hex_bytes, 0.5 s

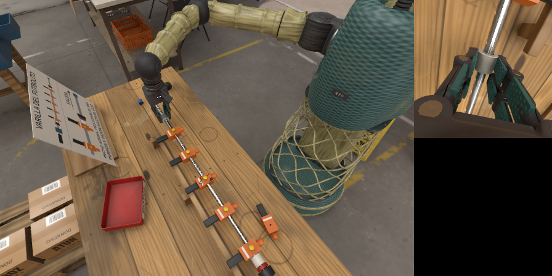R -212 643 621, 0 100 0, -86 0 -51, 25. Base. Camera 734, -4 79 61, 100 4 0

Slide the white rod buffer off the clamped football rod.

2E3808806800800800FFC800800800
